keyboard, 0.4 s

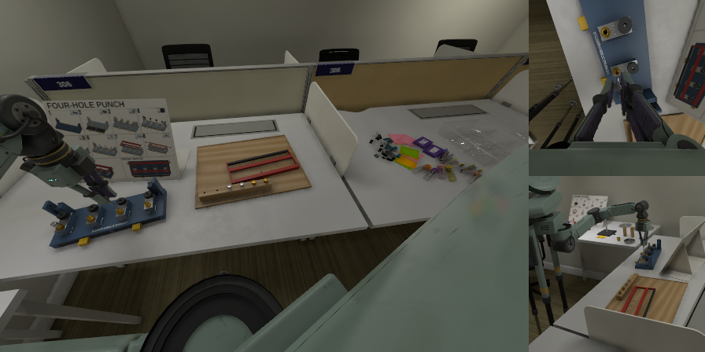R -453 405 288, 0 100 1, -6 -1 100, 11. Base. Head -32 48. Camera 543, 0 74 67, 100 0 0

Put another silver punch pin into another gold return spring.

> a65 f6 s23 x11
